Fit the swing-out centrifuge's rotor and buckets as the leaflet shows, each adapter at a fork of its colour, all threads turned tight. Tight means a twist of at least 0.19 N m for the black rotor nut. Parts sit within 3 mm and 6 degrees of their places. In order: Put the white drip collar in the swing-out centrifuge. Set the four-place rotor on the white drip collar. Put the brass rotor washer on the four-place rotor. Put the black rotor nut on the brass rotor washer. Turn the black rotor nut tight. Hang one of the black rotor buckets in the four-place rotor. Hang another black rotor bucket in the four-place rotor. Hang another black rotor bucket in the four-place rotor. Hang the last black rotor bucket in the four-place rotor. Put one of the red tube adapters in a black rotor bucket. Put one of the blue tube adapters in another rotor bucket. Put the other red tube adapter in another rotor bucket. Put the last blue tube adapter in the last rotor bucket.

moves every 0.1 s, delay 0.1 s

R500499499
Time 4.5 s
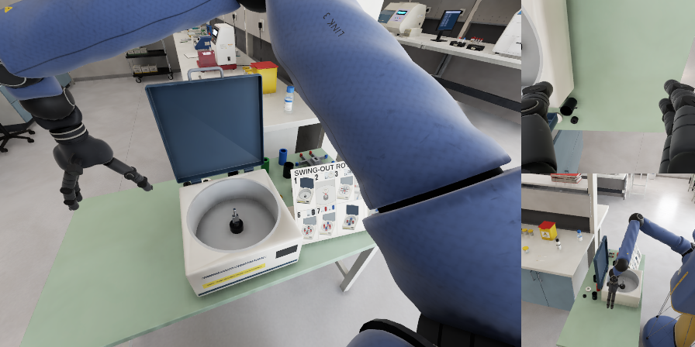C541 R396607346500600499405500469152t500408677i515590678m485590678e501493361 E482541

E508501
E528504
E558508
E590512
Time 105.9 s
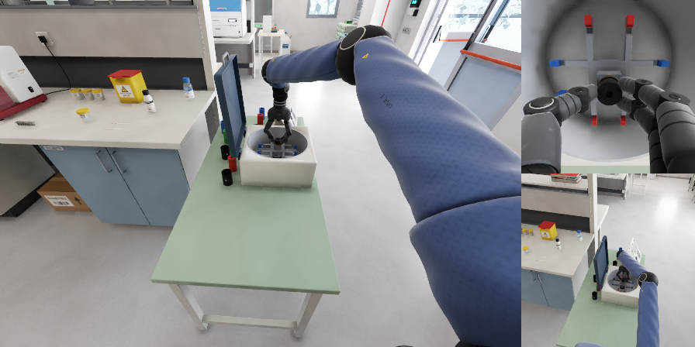C541 R521642482499600500597501478025t500475677i515523678m485523678e558526378 E489540

R500499499500555499500t500513496i500489497
R501498499500555499500
R500499498501554500500
R501499498501553500500
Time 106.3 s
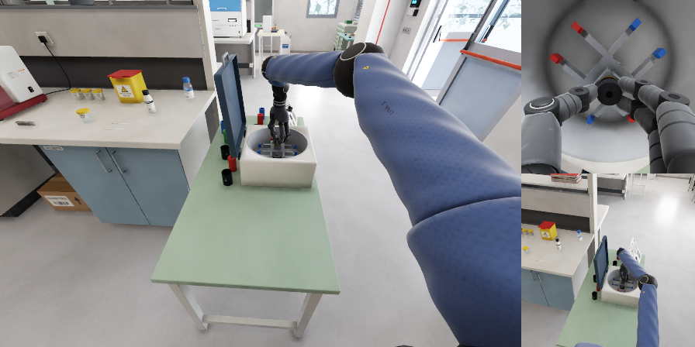C541 R521642482500600500549500413025t500475677i515523678m485522678e559534379 E489540

R501499498500552500500
R500499497500552500500
R500499497500552500500
R501499497500551500500
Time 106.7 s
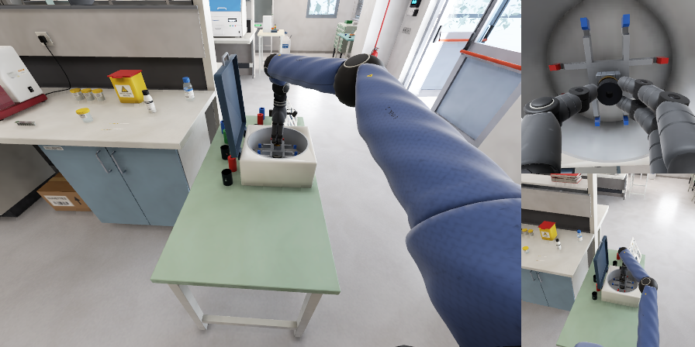C541 R521642482500600500472500404025t500475677i515523678m485522678e561541380 E489540

R500499497500550500500
R500499496500549500500e488509501
R500498496500548499500e487506501
R500498496500548499500e488506501
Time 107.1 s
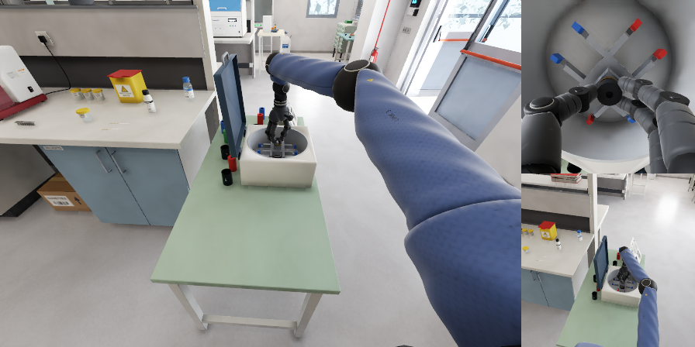C541 R522641482500600500414500450025t500475677i515523678m485522678e561544380 E489540

R500499496500548500500e491505501
R500498496501547500500e493504500
R500499496501546500500e491505501
R500498496500546500500e489507501
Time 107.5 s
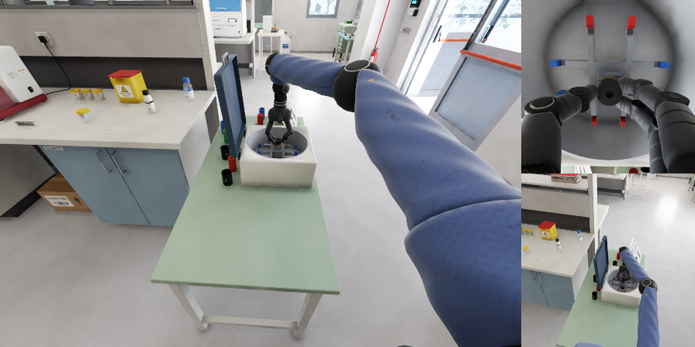C541 R522641482500600500402500519025t500475677i515523678m485523678e561543380 E489540

R499499497500546500500e489506501
R499499496501546500500e491506500
R499499497500546500500e491504501
R499498497500547500500
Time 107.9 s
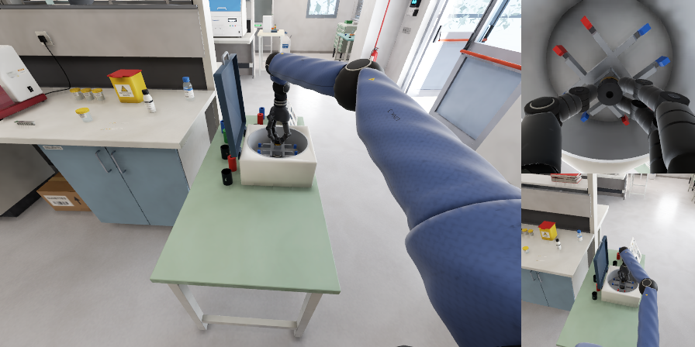C541 R522640482500600500438500578025t500476677i515523679m485523678e562542380 E489540

R499499497500548500500e491505501
R499499497501548500500
R499498497500545499500e491504500
R499499498500537500500e488498500
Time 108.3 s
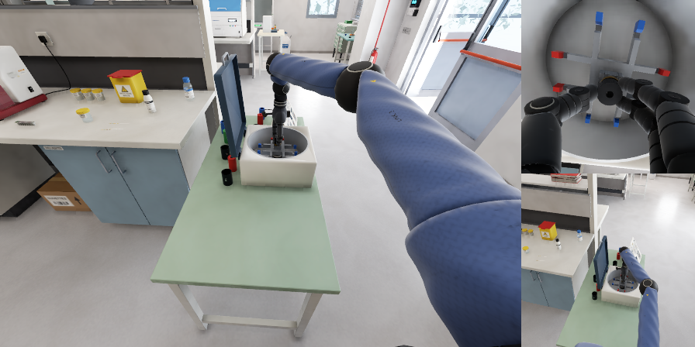C541 R521642482499600500505500600025t500476677i515523679m485523678e563544380 E489540

R499498498500527500500
R499498498500514500500
hold
hold
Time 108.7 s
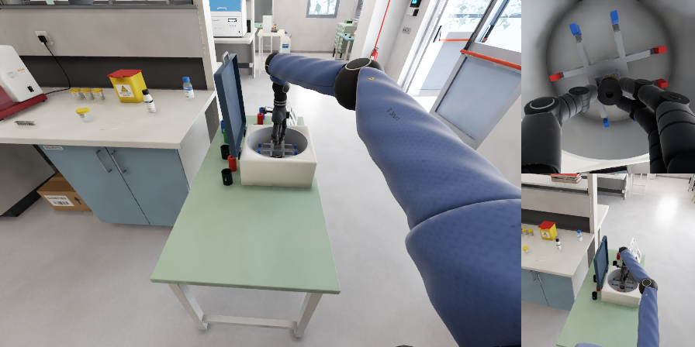C541 R521641482499600500537501593025t500475677i515523679m485522678e562543380 E489540

Rt500508497i500493497m500494498
Rt500502500i500498500m500499500
Rt500499500i500501500m500501500
Rt500498500i500503500m500503500
Rt500497500i500504500m500504500
Rt500495500i500506500m500505500
hold
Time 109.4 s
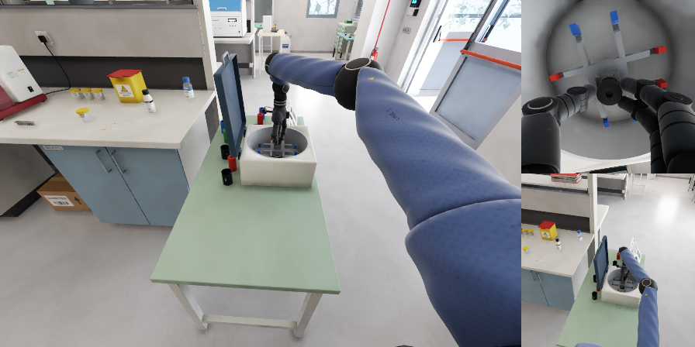C541 R521641482499600500537501593032t500472677i515527679m485526678e561543380 E489540

Rt500498499i500502499
hold
Rm500501500
R500499497500497500500e493498500
R500499497500487500500e492495500
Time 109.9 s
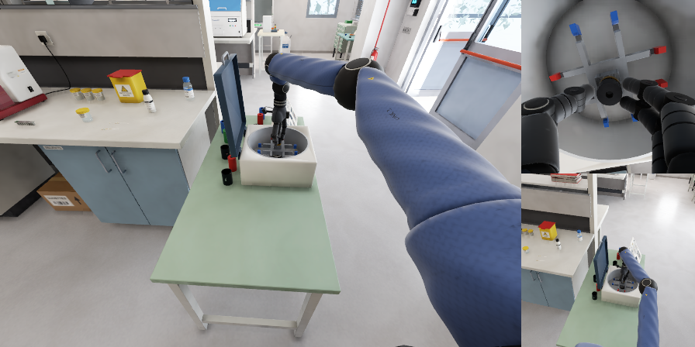C541 R521641482499600500537501593037t500469676i515529678m485529678e561543380 E489540

R500497498500474500500
R500498498500460500500
R501498498500452500500
R500498498500449500500e490492499
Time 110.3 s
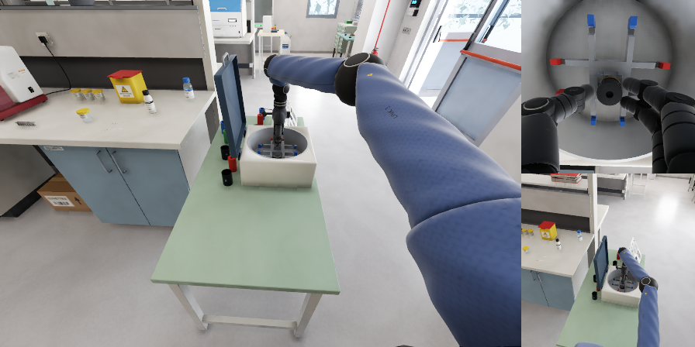C541 R521642481500600499500501600038t500469676i515529678m485529678e561539380 E489540

R500498498500448500500
R500497498500447500500
R500498499500446500500
R500498499500445500500e488489498
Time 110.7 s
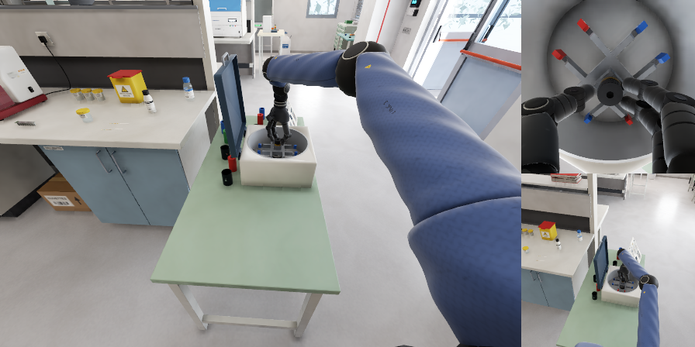C541 R522642481500600499428500570038t500469676i515529678m485530678e560533379 E489540

R500499499500445500500
R500497499500445500500
R499498499500446500500
R500498499501449500500
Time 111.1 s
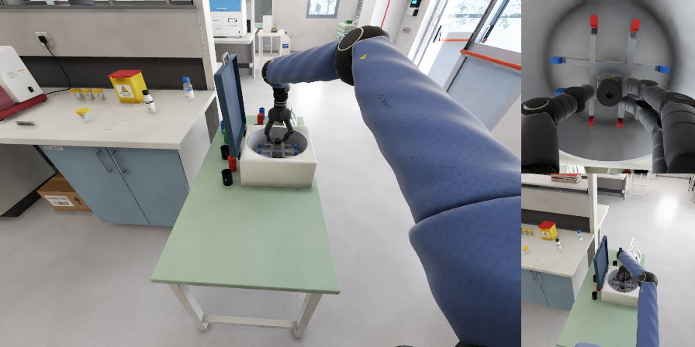C541 R522642482500600499400500493038t500469676i515529678m485530678e557526377 E489540

R500499499500452500500
R499497499500452500500
R498499499500452500500
R499499499500453500500
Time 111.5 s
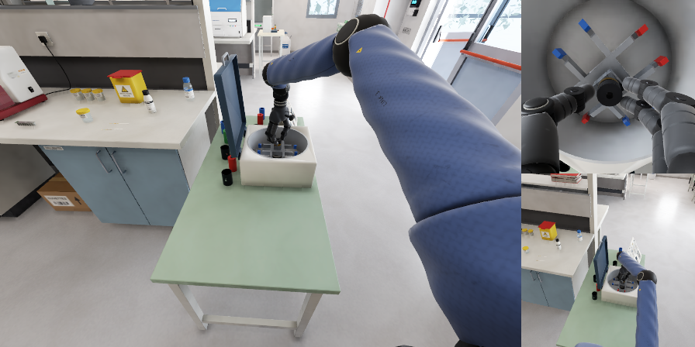C541 R522642482500600499432500426038t500469676i515529678m485530678e555522376 E489540

R499498499500453500500
R498498498500453500500
R499498498500453500500
R499498498500452500500
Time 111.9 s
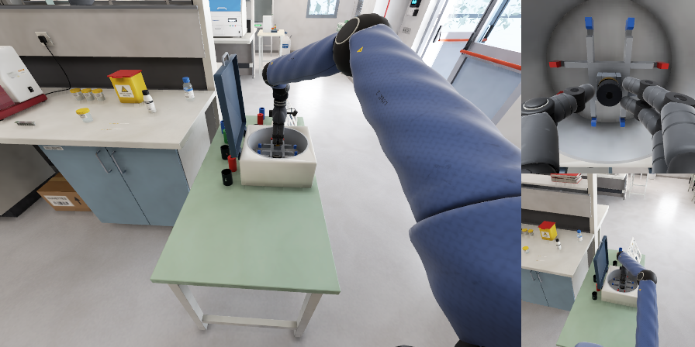C541 R521642482500600500498500400038t500469676i515529678m485530678e555522376 E489540

R499498498500452500500
R498499498500453500500
R499498498500453500500
R499498498500453500500
